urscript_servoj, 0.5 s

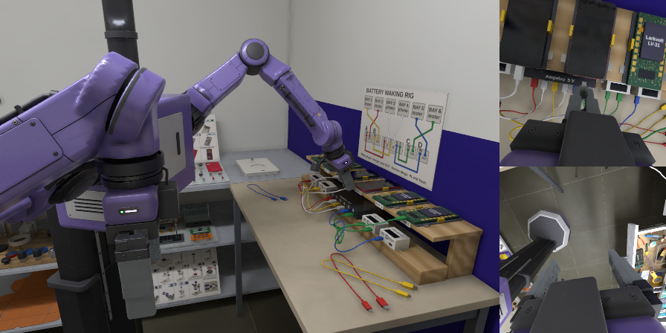R joints 135 106 75 142 -4 -159 86, 279 -360 315, 0 0 -100, 42 -91 0, 94. L joints 141 32 -1 100 -67 -27 73, 574 430 161, 40 20 -89, 45 -89 0, 12. Torso joints 772. Base. Camera 479 -656 556, -22 93 -30, 97 22 -1
servoj([2.3630, 1.8526, 1.3081, 2.4719, -0.0671, -2.7764, 1.4999]) # right
rq_move(0) # right
servoj([2.4593, 0.5520, -0.0179, 1.7475, -1.1742, -0.4782, 1.2700]) # left
rq_move(223) # left
set_torso([0.772])
set_base([0.000, 0.000, 0.0000])

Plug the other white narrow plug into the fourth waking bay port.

servoj([2.4293, 0.5746, 0.0128, 1.6931, -1.1361, -0.5076, 1.2227]) # left
rq_move(255) # left
set_base([0.000, 0.000, 0.0001])
